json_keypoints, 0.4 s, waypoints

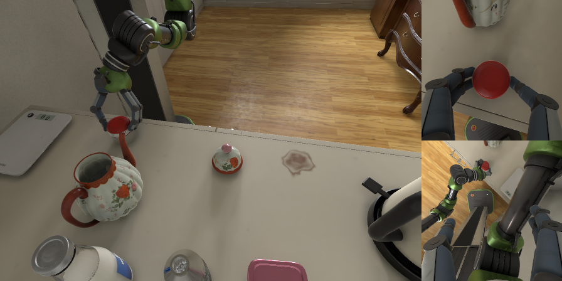R 255 -218 1401, 5 0 -100, 5 -100 0, 126, tips 0 -75 146, 12 74 147, -12 74 147. L 437 -177 907, 49 -31 -81, -54 -84 0, 53, tips 0 35 144, 12 -35 146, -12 -35 146. Camera 946 -168 1327, -58 30 -76, 52 85 -7
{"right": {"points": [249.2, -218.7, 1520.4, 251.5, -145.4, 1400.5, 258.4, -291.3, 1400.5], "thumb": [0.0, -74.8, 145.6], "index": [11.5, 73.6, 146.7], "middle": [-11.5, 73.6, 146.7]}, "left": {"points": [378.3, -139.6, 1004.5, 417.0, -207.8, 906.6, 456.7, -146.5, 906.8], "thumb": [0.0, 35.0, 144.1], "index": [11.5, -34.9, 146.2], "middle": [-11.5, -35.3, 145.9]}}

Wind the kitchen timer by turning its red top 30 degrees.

{"right": {"points": [250.6, -218.6, 1520.3, 252.9, -145.4, 1400.4, 259.8, -291.4, 1400.5]}, "left": {"points": [394.4, -121.4, 995.5, 415.1, -192.9, 897.0, 460.4, -155.9, 897.0], "thumb": [0.0, -5.2, 127.2], "index": [11.5, 0.2, 134.3], "middle": [-11.5, -1.4, 136.0]}}
